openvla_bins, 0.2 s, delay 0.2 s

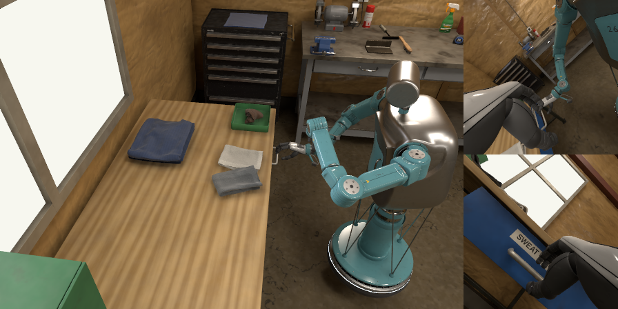R 271 2 1952, -76 43 49, -63 -64 -43, 41, tips 15 19 124, 21 74 126, 4 75 125. L 361 -40 1577, 1 72 70, -13 69 -71, 59, tips 15 -10 124, 21 -84 125, 4 -84 125. Base. Camera 1979, 1 -77 -64

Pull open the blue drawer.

123 131 131 128 128 128 109 128 128 128 128 128 128 128 128 128 128 128 128 128 128 128 158 128 128 128 128 128 128 128 128 128 128 128 128
